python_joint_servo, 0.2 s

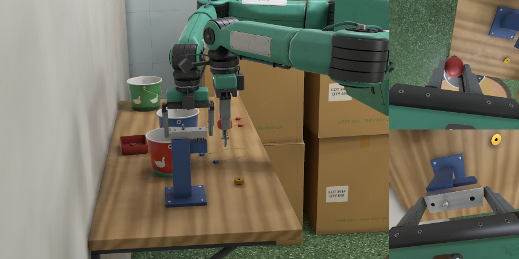R joints 94 26 -102 94 -87 80 -12, 603 -84 198, 0 0 -100, -98 18 0, 110. L joints 99 37 -93 105 -83 90 -123, 562 142 292, -1 0 -100, -18 -98 0, 34. Torso joints 690. Base. Camera 942 1497 734, -21 -93 -31, -97 23 -3
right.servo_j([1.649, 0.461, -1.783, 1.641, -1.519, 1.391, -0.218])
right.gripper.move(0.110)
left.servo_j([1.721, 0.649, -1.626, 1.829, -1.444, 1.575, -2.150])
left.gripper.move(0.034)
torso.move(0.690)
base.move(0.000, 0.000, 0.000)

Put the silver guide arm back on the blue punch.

right.servo_j([1.659, 0.463, -1.776, 1.643, -1.510, 1.401, -0.219])
left.gripper.move(0.024)
